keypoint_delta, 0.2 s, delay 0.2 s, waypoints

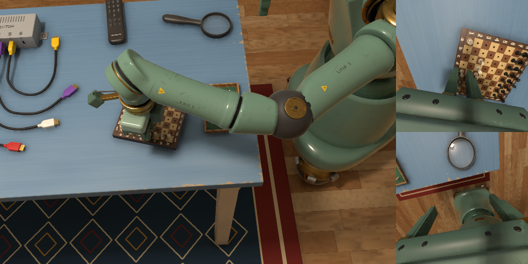R 133 686 735, 0 100 0, -6 0 100, 110. L -130 785 419, 0 100 0, 23 0 97, 16. Camera 1600, -2 88 47, 100 2 0

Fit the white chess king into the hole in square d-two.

R500500500500500500500500500 L500501500496499484504499515
